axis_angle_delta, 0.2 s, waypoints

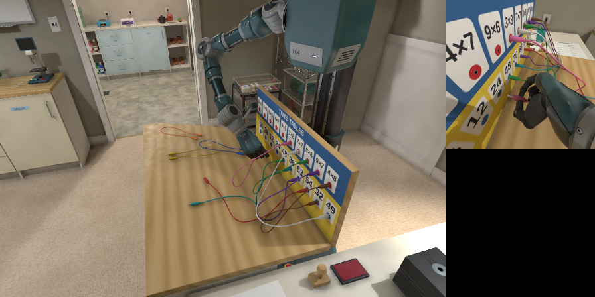R 181 -57 79, -54 16 -82, 30 95 -1, 1, tips 18 34 106, 21 55 108, 7 45 63, -10 43 56, -22 42 51. Base. Camera 771 601 689, -43 -72 -55, -85 53 -4

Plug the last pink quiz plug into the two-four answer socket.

position: -0.9 0.3 -0.2; rotation: 0.88 -0.24 -0.42 0.6; gripper: 0.0; thumb: 0.1 0.5 -0.2; index: -0.1 -0.5 -0.3; middle: 0.0 0.0 0.0; ring: 0.0 -0.1 0.1; little: 0.1 -0.1 0.1
base: 0.0 0.0 0.0
